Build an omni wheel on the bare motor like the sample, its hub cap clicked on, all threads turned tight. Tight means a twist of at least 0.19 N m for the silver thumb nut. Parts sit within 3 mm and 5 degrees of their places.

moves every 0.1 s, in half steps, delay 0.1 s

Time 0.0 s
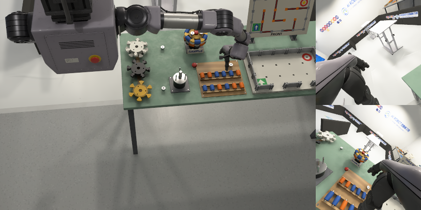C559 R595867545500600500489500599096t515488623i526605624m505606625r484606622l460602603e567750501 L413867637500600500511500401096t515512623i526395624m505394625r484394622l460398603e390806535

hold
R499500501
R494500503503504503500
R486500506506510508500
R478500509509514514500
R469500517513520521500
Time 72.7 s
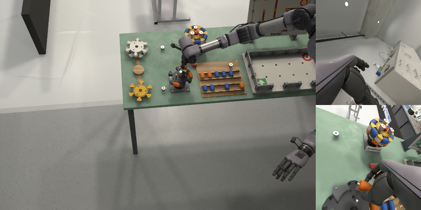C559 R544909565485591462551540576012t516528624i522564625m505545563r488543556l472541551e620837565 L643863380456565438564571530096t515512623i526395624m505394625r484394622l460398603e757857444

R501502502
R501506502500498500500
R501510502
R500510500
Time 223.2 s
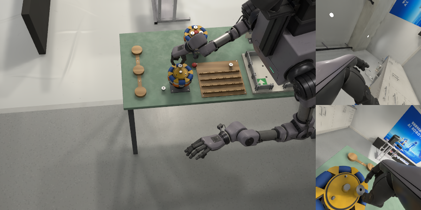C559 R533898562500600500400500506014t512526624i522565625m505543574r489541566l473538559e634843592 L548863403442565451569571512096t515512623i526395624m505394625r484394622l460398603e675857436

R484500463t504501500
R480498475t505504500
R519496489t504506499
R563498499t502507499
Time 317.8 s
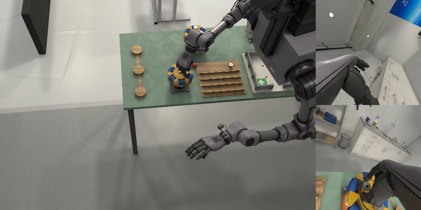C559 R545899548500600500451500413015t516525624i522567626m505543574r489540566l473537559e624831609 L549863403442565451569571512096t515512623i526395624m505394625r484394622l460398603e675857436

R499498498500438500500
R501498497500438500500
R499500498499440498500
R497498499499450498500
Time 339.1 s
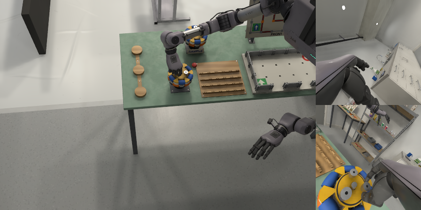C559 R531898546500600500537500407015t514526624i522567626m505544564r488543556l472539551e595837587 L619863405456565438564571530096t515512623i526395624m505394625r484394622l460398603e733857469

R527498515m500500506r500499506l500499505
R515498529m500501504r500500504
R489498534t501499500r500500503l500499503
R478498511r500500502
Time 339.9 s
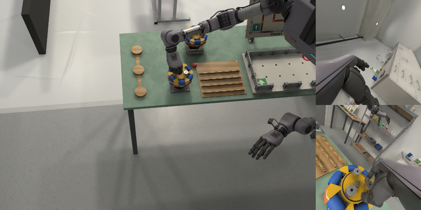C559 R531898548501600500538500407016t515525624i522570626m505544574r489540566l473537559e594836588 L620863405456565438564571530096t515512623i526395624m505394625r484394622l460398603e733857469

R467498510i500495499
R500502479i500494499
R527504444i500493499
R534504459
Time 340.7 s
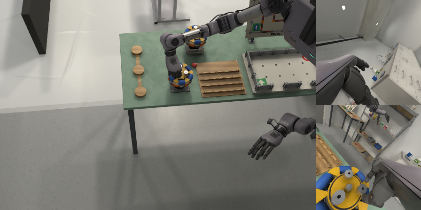C559 R530898543500600500537501407017t512523624i522567625m505544574r489540566l473537559e595838585 L619863405456565438563571530096t515512623i526395624m505394625r484394622l460398603e733857469

R531502491t504505500
R500500523t502507500
R473498558
R464496542
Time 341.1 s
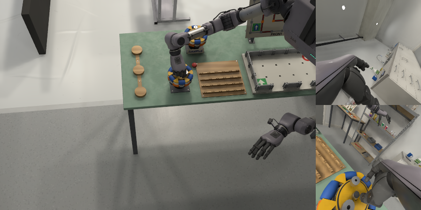C559 R536899545500600500536500407016t517524625i522568625m505544574r489540566l473537559e599838591 L620863404456565438564571530096t515512623i526395624m505394625r484394622l460398603e733857469

R476500497t499499500
R477502471
R464498477501502502500
R458496500t499499500
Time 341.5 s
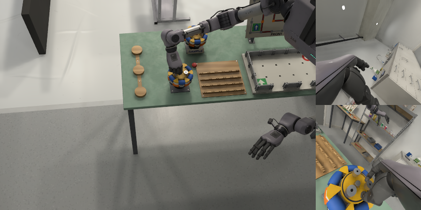C559 R531899548501600500536499407015t516526625i523570626m505544574r489540566l473537559e594836588 L620863405456565438564571530096t515512623i526395624m505394625r484394622l460398603e733857469

R469498509i499495500
R500502477i499494499
R527504442i499492499
R534504459i500496499
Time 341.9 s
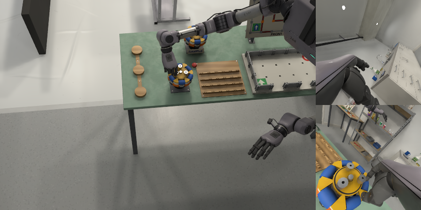C559 R525898546500600500535500406016t515525625i522569626m505544574r489540566l473537559e590835582 L619863405456565438563571530096t515512623i526395624m505394625r484394622l460398603e733857469

R526502503i500501500
R523500529
R534502523t503500500
R540502501499502498500t504502500
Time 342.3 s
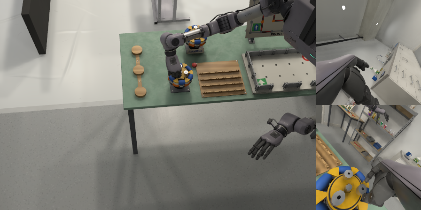C559 R530898543500600500536501407017t512524625i522567625m505544574r489540566l473537559e595838585 L619863405456565438563571530096t515512623i526395624m505394625r484394622l460398603e733857469

R531502493t505505499
R503500524t504507499
R475498557t502508499
R466496541t500502500
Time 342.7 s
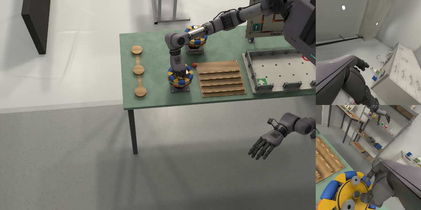C559 R536899545500600500535500406016t516524624i522567625m505544574r489540566l473537559e599838591 L620863404456565438564571530096t515512623i526395624m505394625r484394622l460398603e733857469

R474498497t499499500
R477502471t498498500
R464500477
R458498500501502502500
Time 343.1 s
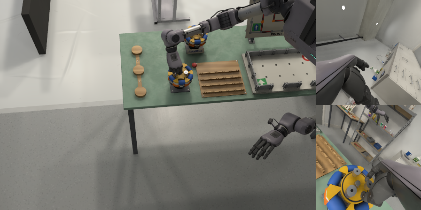C559 R531899548501600500535500406016t516526624i523570626m505544574r489540566l473537559e595836588 L620863404456565438564571530096t515512623i526395624m505394625r484394622l460398603e733857469

R469498509i500495499
R498500478i499494499
R527504442i499493499
R532504459
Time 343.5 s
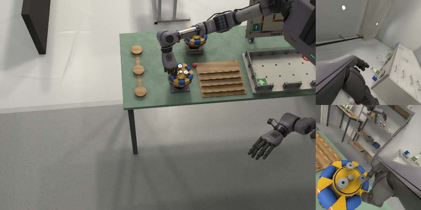C559 R525898546500600500534500406016t515525624i522569626m505544574r489540566l473537559e591835582 L619863405456565438563571530096t515512623i526395624m505394625r484394622l460398603e733857469

R526502505i500501500
R523498529
R533500521t503500500
R539502499499502498500t504502500
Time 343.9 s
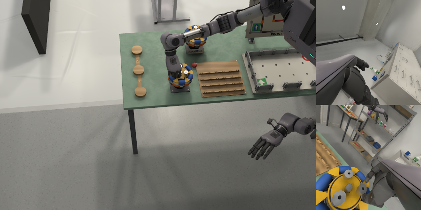C559 R530898543500600500534501406017t512524624i522567625m505544574r489540566l473537559e596838586 L619863405456565438563571530096t515512623i526395624m505394625r484394622l460398603e733857469

R531502493t505504500
R503500524t504507500
R475500557t502507499
R466498541t500503500
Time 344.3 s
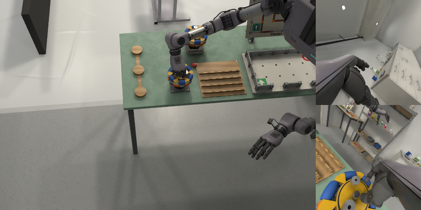C559 R536899545500600500534500406017t516524625i522568625m505544574r489540566l473537559e599838592 L620863404456565438564571530096t515512623i526395624m505394625r484394622l460398603e733857469

R474498497t499500500
R477500471t498498500
R464498477501502502500i500499500
R460496499t499499500i500497500
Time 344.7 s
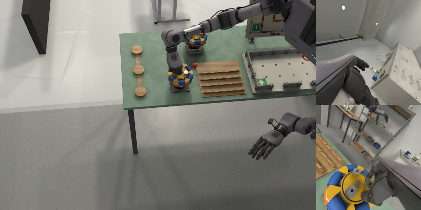C559 R531899548501600500534500406015t516526624i523570626m505544574r489540566l473537559e595836589 L620863404456565438564571530096t515512623i526395624m505394625r484394622l460398603e733857469

R467498516
R482500518i499493499
Ri499492499
Ri499492499
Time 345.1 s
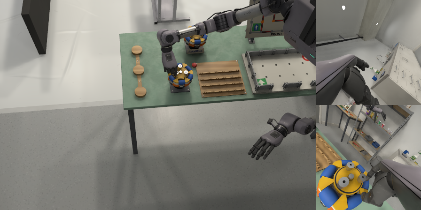C559 R524898549500600500533500405018t515525624i523572626m505544574r489540566l473537559e590834583 L619863404456565438564571530096t515512623i526395624m505394625r484394622l460398603e733857469

Ri499493499
Ri499494498
hold
hold
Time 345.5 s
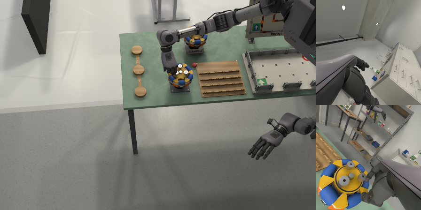C559 R524898549500600500533500405015t515525624i522566626m505544574r489540566l473537559e590834584 L619863404456565438564571530096t515512623i526395624m505394625r484394622l460398603e733857469

hold
Ri500499500
R507502489
R521502456i500500501
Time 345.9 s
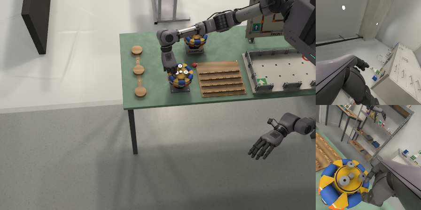C559 R524898549500600500532500405014t515525624i522565625m505544574r489540566l473537559e590834584 L619863404456565438564571530096t515512623i526395624m505394625r484394622l460398603e733857469

R533504436i500501500
R535504465i500504501
R527502507i500503500
R527500528
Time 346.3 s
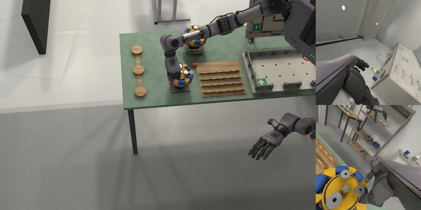C559 R529899541500600500533501406016t513524624i522566625m505544574r489540566l473537559e594838582 L619863404456565438564571530096t515512623i526395624m505394625r484394622l460398603e733857469

R536502515499502498500t503502500
R538502495i500501500
R527502494t504505499
R498500530t503507499
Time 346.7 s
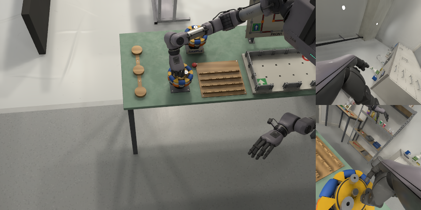C559 R535899544500600501532501405020t515520625i522567625m505544574r489540566l473537559e599839590 L619863405456565438564571530096t515512623i526395624m505394625r484394622l460398603e733857469

R473498558t502507499
R467496537t500503500
R475498493t499499500
R473500471t498498500
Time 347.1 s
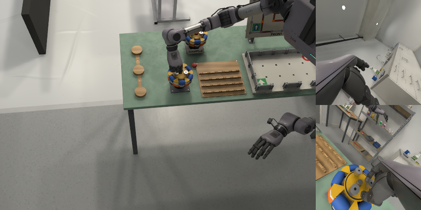C559 R532899551501600500532500405013t517528624i522568625m505544574r489540566l473537559e597836593 L619863405456565438564571530096t515512623i526395624m505394625r484394622l460398603e733857469

R459498481501502502500
R459498504i500497500
R475500507i500494499
R504502470i499493499
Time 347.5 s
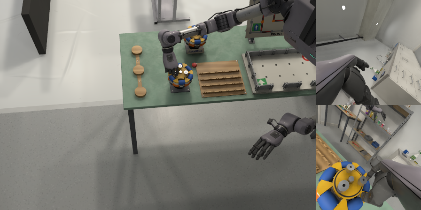C559 R525898548501600500532500405018t515526624i523572626m505544574r489540566l473537559e592835585 L619863404456565438564571530096t515512623i526395624m505394625r484394622l460398603e733857469

R527504442i499493499
R532504468i500498500
R525500507i500501500
R527500528500502500500
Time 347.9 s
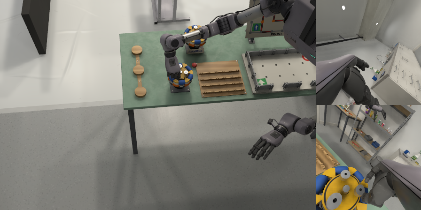C559 R529899541500600501532500405015t513525624i522566625m505544574r489540566l473537559e594838582 L619863404456565438564571530096t515512623i526395624m505394625r484394622l460398603e733857469

R536502516i500502500
R538502495t504502500
R527502494t505504500
R499500532t504507500
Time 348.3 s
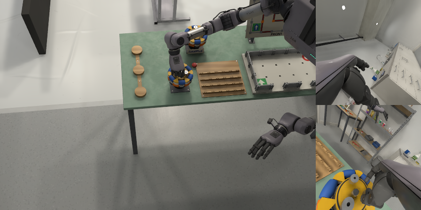C559 R535899544500600501531501405021t514520625i522568625m505544574r489540566l473537559e599839590 L619863405456565438564571530096t515512623i526395624m505394625r484394622l460398603e733857469

R474498560t502507499
R467496537t500502500
R474498491t498499500
R474502470
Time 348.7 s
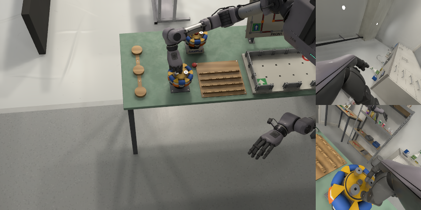C559 R532899551501600500531500405014t517527624i522568625m505544574r489540566l473537559e597836593 L619863405456565438564571530096t515512623i526395624m505394625r484394622l460398603e733857469

R461498480501502502500
R457498504i500497500
R473498508i500494500
R504502470i499493499
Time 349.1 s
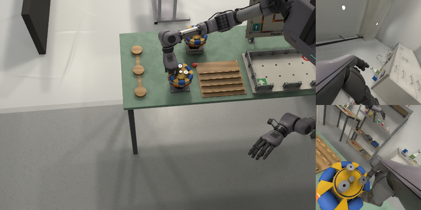C559 R525899548501600500530500405018t515526625i523573626m505544574r489540566l473537559e592835585 L619863404456565438564571530096t515512623i526395624m505394625r484394622l460398603e733857469

R526504440i499492499
R531504464i500497499
R524500510i500501500
R527498528i500502500
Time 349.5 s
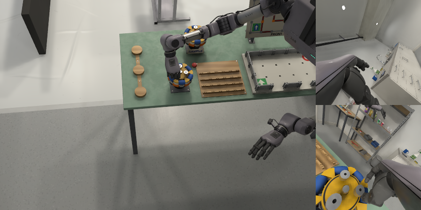C559 R529899541500600500530500405014t513525624i522565625m505544574r489540566l473537559e594838583 L619863404456565438564571530096t515512623i526395624m505394625r484394622l460398603e733857469

R538502516499502498500t503500500i500502500
R538502495t504502500
R527502494t505505499
R499500532t504507499
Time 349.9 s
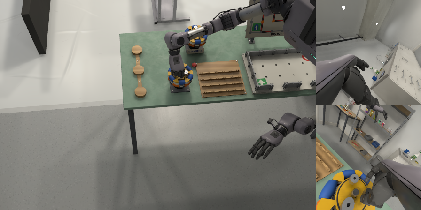C559 R535899544500600501530501404021t514520625i522567625m505544574r489540566l473537559e599839590 L619863405456565438564571530096t515512623i526395624m505394625r484394622l460398603e733857469

R476498559t502507499
R469496536t500502500
R474498491t498499500
R473500472
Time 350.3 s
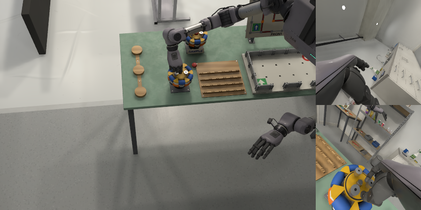C559 R532899551501600500530500404014t517527624i522567625m505544574r489540566l473537559e597836593 L619863405456565438564571530096t515512623i526395624m505394625r484394622l460398603e733857469

R459498483501502502500
R457498504
R473500506
R502502470i500493499
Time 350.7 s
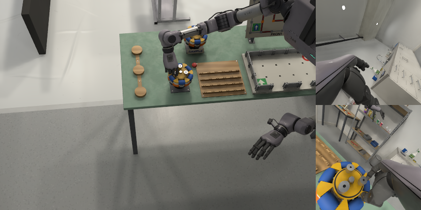C559 R525899548501600500529500404018t515525624i523573626m505544574r489540566l473537559e592836585 L619863404456565438564571530096t515512623i526395624m505394625r484394622l460398603e733857469

R524502441i499492499
R531502464i500497500
R525500507i500501500
R527500528500502500500
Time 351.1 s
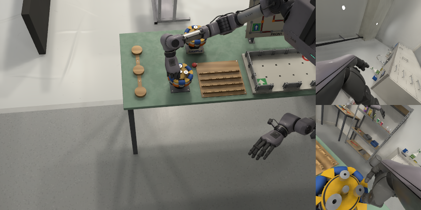C559 R529899541500600501529500404015t513524624i522565625m505544574r489540566l473537559e595838583 L619863404456565438564571530096t515512623i526395624m505394625r484394622l460398603e733857469

R536502516
R538502495t504503500
R530502483
R516500483t503507499
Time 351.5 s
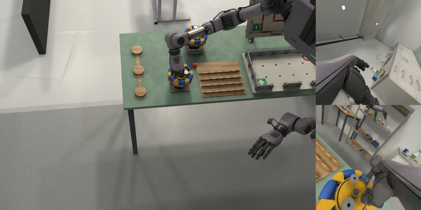C559 R535899544500600501528501404020t515521625i522567625m505544574r489540566l473537559e600839591 L619863405456565438564571530096t515512623i526395624m505394625r484394622l460398603e733857469

R506500492t501507499
hold
Rt499503500
hold
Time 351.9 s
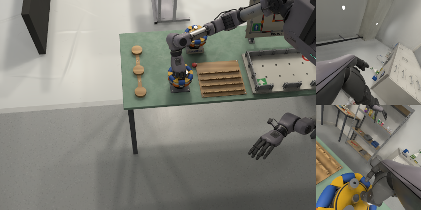C559 R537899542500600500528500404013t517527624i522567625m505544574r489540566l473537559e601839591 L619863405456565438564571530096t515512623i526395624m505394625r484394622l460398603e733857469

Rt498501500
Rt498500500
Rt497500500
Rt497499500
hold
Rt497499500
Rt497499500
Rt497498500
hold
Rt497498500
Rt497498500
hold
hold
Rt496498500
hold
Rt496497500
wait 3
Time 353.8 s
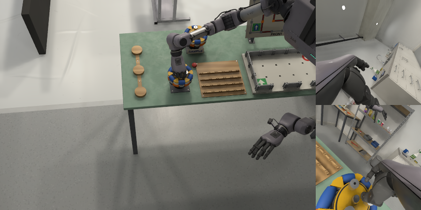C559 R537899542501600500528500404015t515525624i522567625m505544574r489540566l473537559e601839592 L620863405456565438564571530096t515512623i526395624m505394625r484394622l460398603e733857469

hold
hold
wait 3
R482498539
R468498570
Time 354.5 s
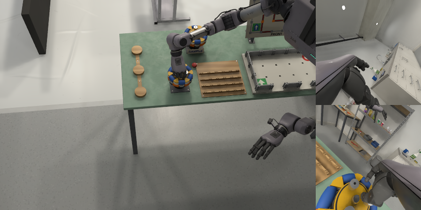C559 R537899542501600500528500404016t515525624i522567625m505544574r489540566l473537559e601839592 L620863404456565438564571530096t515512623i526395624m505394625r484394622l460398603e733857469

R465496550
R474498497t502501500
R475502472t503502500
R461498480501502502500
